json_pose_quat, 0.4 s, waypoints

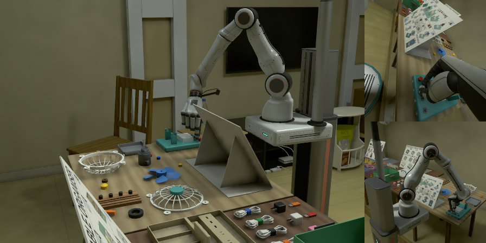R 431 -153 56, 1 2 -100, 50 87 2, 1, tips 22 49 176, 23 81 178, 9 62 95, -14 59 84, -31 58 76. Base. Camera 1085 1624 631, -30 -92 -26, -95 31 -1
{"arm": {"position": [0.431, -0.153, 0.056], "rotation": [0.003, 0.258, 0.966, 0.009], "gripper": 0.001, "thumb": [0.022, 0.049, 0.176], "index": [0.023, 0.081, 0.178], "middle": [0.009, 0.062, 0.095], "ring": [-0.014, 0.059, 0.084], "little": [-0.031, 0.058, 0.076]}, "base": [0.000, 0.000, 0.000]}

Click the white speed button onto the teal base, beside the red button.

{"arm": {"position": [0.431, -0.154, 0.046], "rotation": [0.001, 0.258, 0.966, 0.009], "gripper": 0.000, "thumb": [0.023, 0.056, 0.175], "index": [0.024, 0.075, 0.176], "middle": [0.009, 0.062, 0.098], "ring": [-0.014, 0.058, 0.086], "little": [-0.030, 0.057, 0.078]}}
